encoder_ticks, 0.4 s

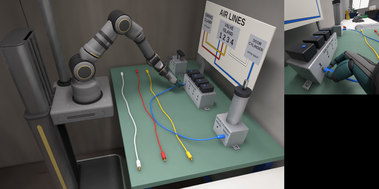R joints -14 41 8 106 87 -46 28, 582 53 42, 76 12 -64, 0 -98 -18, 2, tips 13 28 104, 16 49 105, 5 37 55. Torso joints 575. Base. Camera 154 -848 655, 17 80 -58, 98 -21 0
1893,2514,2134,3253,3041,1522,2363,2,13,28,104,16,49,105,5,37,55,575,0,0,2048

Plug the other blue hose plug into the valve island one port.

1895,2508,2134,3253,3045,1523,2355,0,17,41,99,15,35,100,5,37,53,575,0,0,2048
